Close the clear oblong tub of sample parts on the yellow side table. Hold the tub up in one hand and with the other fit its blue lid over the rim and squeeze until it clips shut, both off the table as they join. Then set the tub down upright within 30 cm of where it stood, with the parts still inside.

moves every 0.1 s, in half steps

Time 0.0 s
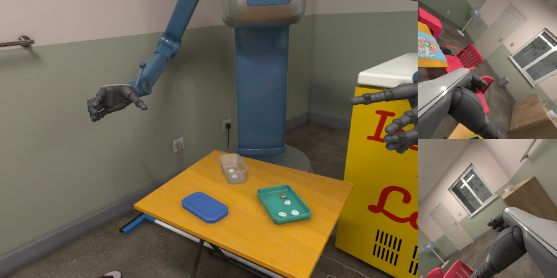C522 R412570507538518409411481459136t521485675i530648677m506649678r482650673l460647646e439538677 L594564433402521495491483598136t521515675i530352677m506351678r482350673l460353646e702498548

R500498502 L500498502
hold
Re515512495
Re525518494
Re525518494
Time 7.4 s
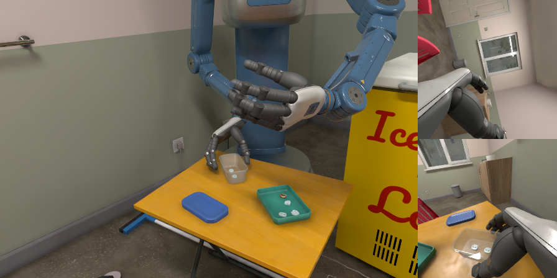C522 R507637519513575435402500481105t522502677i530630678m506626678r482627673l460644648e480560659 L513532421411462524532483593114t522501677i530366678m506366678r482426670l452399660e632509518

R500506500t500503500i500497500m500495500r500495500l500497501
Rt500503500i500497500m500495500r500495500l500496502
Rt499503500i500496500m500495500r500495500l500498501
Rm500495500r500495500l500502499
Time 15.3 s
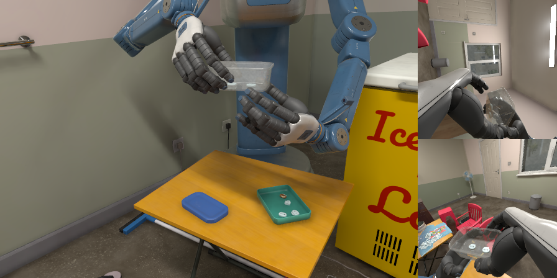C522 R506535439562573473464496407067t522516677i530605678m506604678r482602672l461601655e417519575 L521544434426439527534500594114t522501677i530366678m506366678r482426670l452399660e617524529

R531510491498502500500e530520483
R519510495
R510508498
R506504501
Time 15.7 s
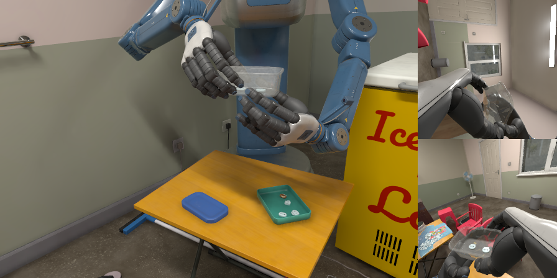C522 R510538437562573472464496407067t522516677i530605678m506604678r482602672l461601655e421522573 L522544434426439527534500594114t522501677i530366678m506366678r482426670l452399660e618524529

hold
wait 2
R502498502
hold
R502500502
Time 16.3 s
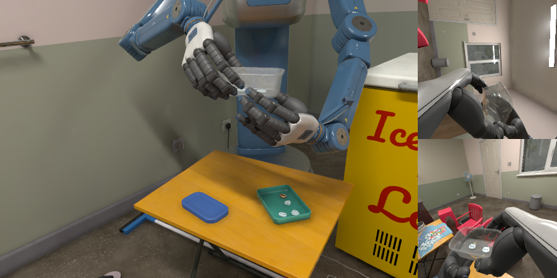C522 R511539437562573472464496407067t522516677i530605678m506604678r482602672l461601655e422523573 L522544434426439527534500594114t522501677i530366678m506366678r482426670l452399660e618524529

R503502504
hold
hold
hold
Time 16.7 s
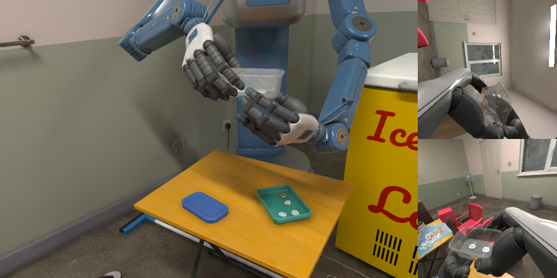C522 R511539437562573472464495407067t522516677i530605678m506604678r482602672l461601655e422523573 L521544434426439527534500594114t522501677i530366678m506366678r482426670l452399660e618524529

hold
R502500502t502528496i498483496
R502502502
R502502502
hold
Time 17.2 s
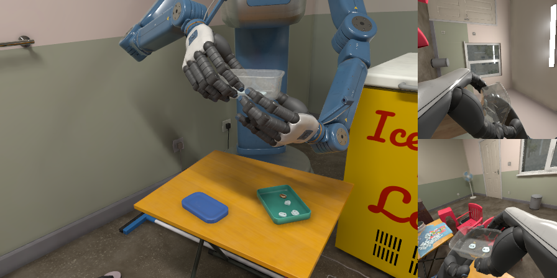C522 R511540437562573472464496407067t522516677i529605678m505604678r482602672l461601655e422523573 L522544434426439527534500594114t522501677i530366678m506366678r482426670l452399660e618524529

hold
R500500502
R500502502
R502502502
hold
Lr501500500
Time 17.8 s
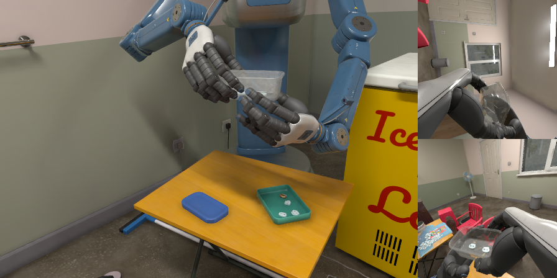C522 R511541437562573472464495407067t523516677i529605678m505604678r482602672l461601655e422523573 L522544434425439527534500594114t522501677i530366678m506366678r482426670l452399660e618524529

Rt500528496i499483497r501497500 Lr501499500
Lt501488499i500507500m500510500
Lt503473501i501513501m499512500r500499501
L503494504500500502500t502475502i504509502m498506503
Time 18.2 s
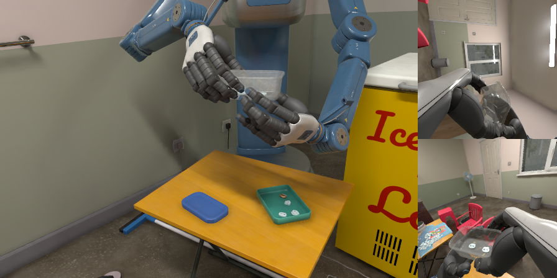C522 R511541437562573472464495407067t523516677i529606678m505604678r483601673l461601655e422523573 L522544434425439527534500594095t523489677i530372679m506374678r483425670l452399660e618524529

Lt501482502i504506502m498506503r499499501
Rt499527497i500483497m501491498r500496499 Lt501481500i502506502m499506503
Lt500475498m499506502r499501500
Lt499475497i500506501m500506502r499502499
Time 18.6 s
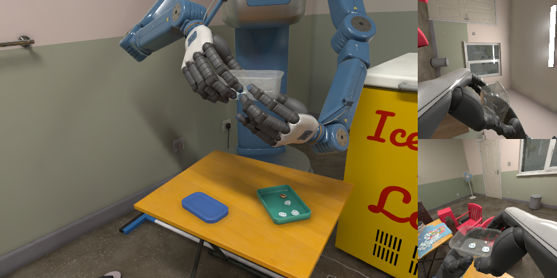C522 R510540436562573472463495407067t524518677i529607678m506605678r482602673l461601655e422523573 L522544435426438527534501594072t524473679i533381681m504381682r482424671l452399660e617524529

Rt497526496i499481496r501496499 L502494502t497475497i500507501m500507502r500503498
Lt496475496i500507501m500509501r501501499
Ri500482497 Li500507501m501510500
Lt498475496i500509500m501511499
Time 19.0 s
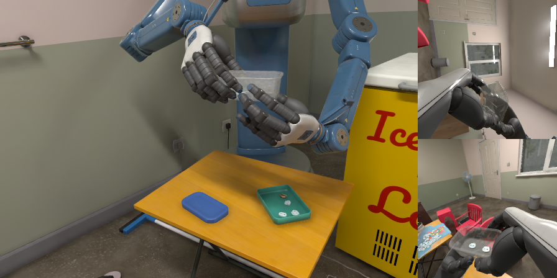C522 R510540436562573471463495407067t522518677i529606678m506605678r482602673l461601655e422524573 L522544435426438527534500594069t521472680i533381682m503381684r483427670l452399660e618525529

Li500509500m501512499r500499501
hold
Rt498519498i499487498m500492498r501497499
R507498505t499507500i500496500m500497500r500499500
R507498503t500499500i500501500m500501500r500501500
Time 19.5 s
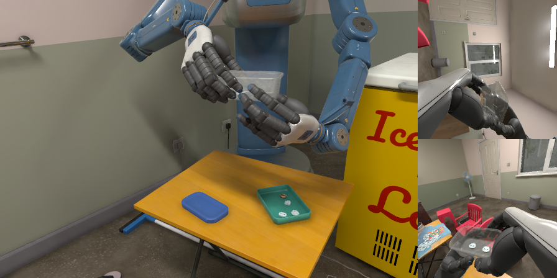C522 R510540436562573471463495407068t522517677i529607678m505606678r482603673l461601655e422524573 L522544435426438526534500594069t520472680i534383682m503382684r483426671l452399660e618525529

R504500499l500501500
R504500499t500499500i500501500r500501500l500502500
Ri500501500m500501500 Lm501513499
Rt500497500i500504500m500503500r500503500l500504500 Lr500501499
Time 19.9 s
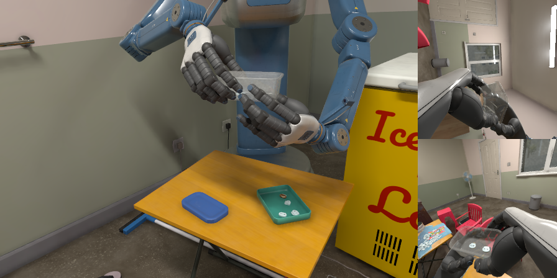C522 R510540436562573472463495407071t522515677i529608678m506608678r482605673l461603655e422523573 L522544434426439526533500594069t520471680i534382682m503381685r483425671l452399660e618525529

Rt500496500i500510501m500509500r500508500l500509500
Rt500494499i500515500m500514499r501511500l500515500 Li499510500r501502498
Rt500493500i500520500m500513500r501521499l500519500 Lt502477496m500513498
R504500499t500492500i501524499m500511500r500517500l501514500
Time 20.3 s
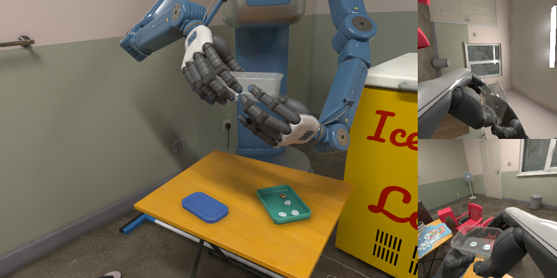C522 R510540436562573472464495407090t522508676i529615678m505622678r483622673l460623656e422523573 L522544434425439526533500594069t519469679i534380682m503378685r483426669l452399660e618524529

Ri501526498m500507500l501508499
Rt500498500i501526498m500504500l501504499
Rt500501500i501525498l500504499
Ri501525497
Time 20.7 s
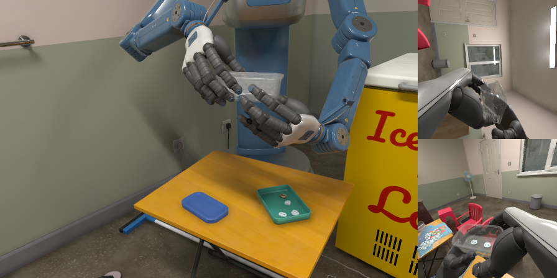C522 R511541436562573472464495407099t522504677i529622678m505628678r482629673l462627655e422523573 L522544433425439525532500595070t519467679i534378682m502374685r483426669l452399660e618524529

Ri502524497
Ri502524497
R497496496t500499500i502525496m500501500r500501500l499504499
R490496500t500495500i502529495m500505500r500505500l499507498
R478494502t500492500i502534493m500508500r500508500l499508497
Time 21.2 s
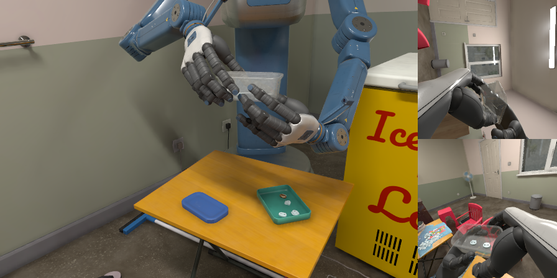C522 R509541437562573472464495407115t521502677i531648675m505631678r482632673l461633653e422523574 L522544434426438526533500595068t519468679i534379682m503380684r483427669l452399660e618525529

R463492508t500492500i500513498m500508500r500508500l500507497
R452492518502502502500i499488504l500504498 Lm502513498r499498503
R437494526505504505500i498481505 Lr498498503
R434500529506506509500i499486503e461472522 Lr498497503
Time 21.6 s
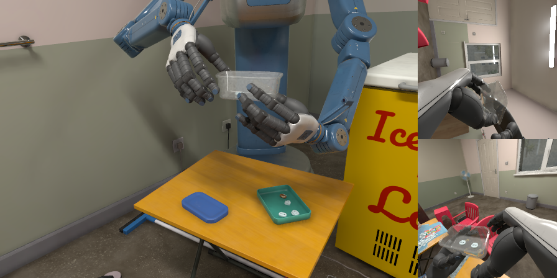C522 R498540440560575472462497408121t521496677i530640677m505637678r482638673l461638650e415520578 L522544434426438527534500594068t519469679i534379682m503380684r482426671l452399660e618524529

R438516530508508513500e467476522 Lr498497502
R450538528511510517500 Lr500498500
R466560528513510518500 Lr501501499
R482578525513510518500
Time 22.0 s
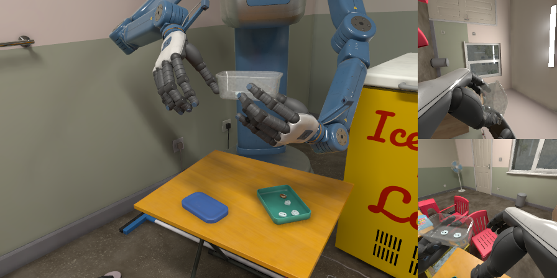C522 R487550446549583475456499410120t521496677i530637678m505637678r482638673l460638650e410517583 L522544434426438527534500594068t519469679i534379682m503381684r482424672l452399660e617524529

R492594524513512518500
R498602523513514520500e531532493
R502606522515512520500e537532488
R501604520513512520500e541534487
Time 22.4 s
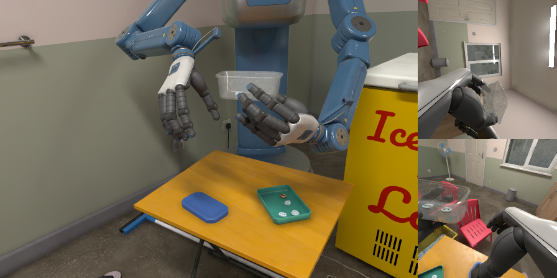C522 R485572451536591480448502415120t521496677i530637678m505637678r482638673l460638650e415523584 L522544434426438527534500594068t520469679i534379682m503381684r482425671l452399660e617524529

R501606518513512520500e544536487
R501606518513514520500e548538486
R501606516513514520500e552538484
R501606516513512520500e554536483
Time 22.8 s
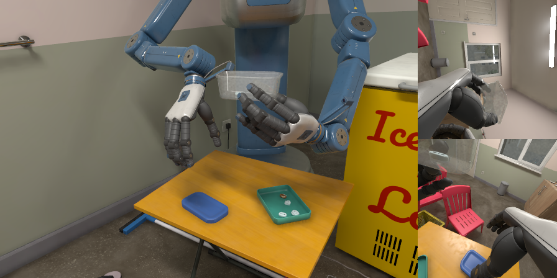C522 R484595455522597486440503420120t521496677i530637678m505637678r482638673l460638650e424530582 L522544434426438527534500594068t520469679i534379682m503381684r482425671l452399660e617524529

R501606516513512520500e558534481
R498604514511512520500e559532478
R500602514511512520500e563532478
R500592512511512518500e563528476
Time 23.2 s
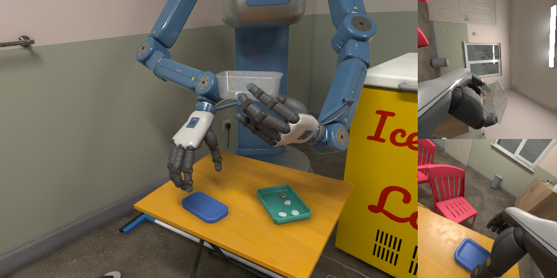C522 R483615458510599494434502425120t521496677i530637678m505637678r482638673l460638650e435537579 L522544434426438527534500594068t520469679i534379682m503381684r482425671l452399660e617524529

R500578512508510515500e555522479
R499560508506508513500
R501540506506506509500
R503522504
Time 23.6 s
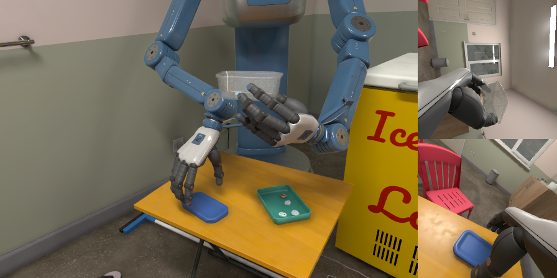C522 R482629460501600499429501429120t521496677i530637678m505637678r482638673l460638650e444541576 L522544434426438527534500594068t520469679i534379682m503381684r482425671l452399660e617524529

R501510504
R501502504500500502500
hold
hold
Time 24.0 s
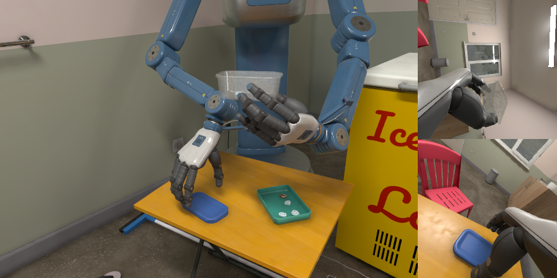C522 R482630460500600500429500430120t521496677i530637678m505637678r482638673l460638650e445541575 L522544434426438527534500594068t520469679i534379682m503381684r482425671l452399660e617524529

hold
R500504502t500501500i500499500l500505498
R500512502t500504500i500495500m500496500r500497500l500502499
R500522502t500505500i500494500m500495500r500496500l500498501
R500530502t500505500i500495500r500496500l500494503
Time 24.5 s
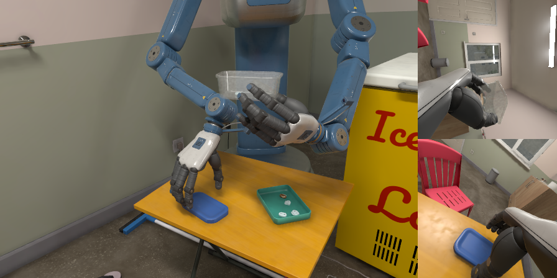C522 R482633460500600500429500430113t522499677i530633678m505634678r482635673l460640649e446542575 L522544434426438527534500594068t520469679i534379682m503381684r482425671l452399660e617524529

R501538504t500501500i500499500m501500500r500495500
R499538504t500508501i500495501m500498500l500494502
R498532502t500501500i500498500m500499500r500500499l500501500
R500522502t500503500i500498500r500499500l500499500e511502492
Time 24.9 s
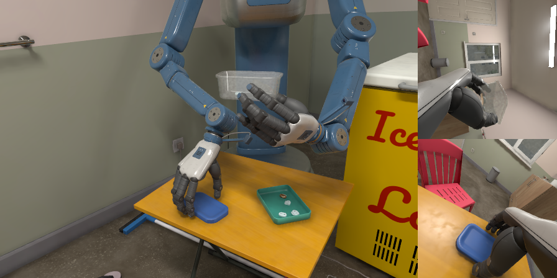C522 R481641461500600501429500430103t522505677i530628678m506632678r482631673l461633652e449543576 L522544434426438527534500594068t520469679i534379682m503381684r482425671l452399660e617524529

R502512502t500509500i500495500m500497500l500499501
R500506502t499500500i500501500m500499500
Rt500498500m500499500l501498501
Rl500499500
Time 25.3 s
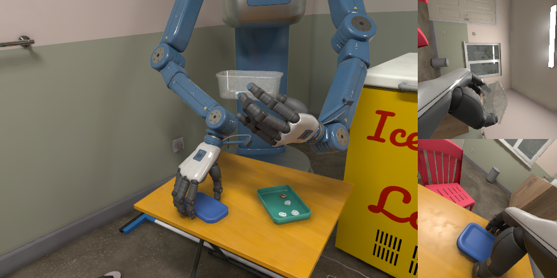C522 R481643460500600500429500430102t521506677i530628678m505631678r483630673l461633653e449543575 L522543435426438527534500594068t520469679i534379682m503381684r482425671l452399660e617524529

Rt500496500m500498501
hold
Rt500499500i500499500m500498501r500499500l500492502
R503502506t500503500i500496500m500495500r500495500l500489502
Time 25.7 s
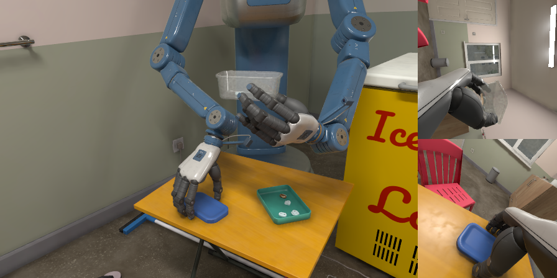C522 R481643460500600500429500430104t521503677i530629678m505629678r483630673l461630653e449543575 L522544434426438527534500594068t520469679i534379682m503381684r482425671l452399660e617524529

R503500504l500490502
Ri500495500r500495500l500493500
Rt500503500i500495500m500495500r500495500l500495500
Rm500495500r500495500l500495500
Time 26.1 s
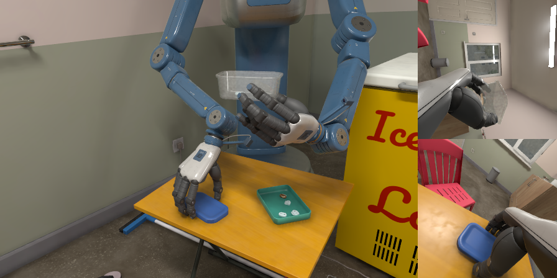C522 R482643460500600500429500430098t521505677i530623678m505626678r483624673l461618655e449543575 L522544434426438527534500594068t520469679i534379682m503381684r482425671l452399660e617524529

Rt500503500i500495500m500495500r500495500l500494500
Rt500504500i500495500m500495500r500495500l500494500
Rm500495500r500495500l500495500
Rt500499500i501500500m500495500r500495500l500494500
